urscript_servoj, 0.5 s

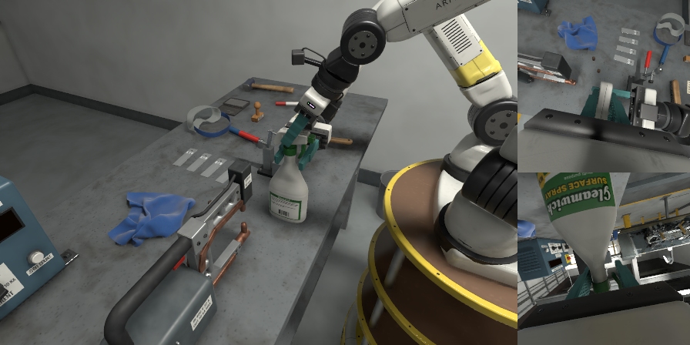R joints -4 38 11 120 93 64 23, 510 207 198, 0 99 -12, -100 0 0, 50. L joints 62 -13 55 128 11 31 165, 519 190 251, 48 0 -88, 0 -100 0, 24. Camera 286 767 612, 39 -70 -60, -88 -47 -2
servoj([-0.0728, 0.6670, 0.1953, 2.0885, 1.6211, 1.1126, 0.3979]) # right
rq_move(139) # right
servoj([1.0902, -0.2319, 0.9642, 2.2266, 0.1841, 0.5344, 2.8782]) # left
rq_move(200) # left

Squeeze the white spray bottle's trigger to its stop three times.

servoj([-0.0728, 0.6614, 0.1971, 2.0997, 1.6258, 1.1117, 0.3919]) # right
rq_move(130) # right
servoj([1.0944, -0.2304, 0.9690, 2.2255, 0.1805, 0.5312, 2.8831]) # left
rq_move(219) # left
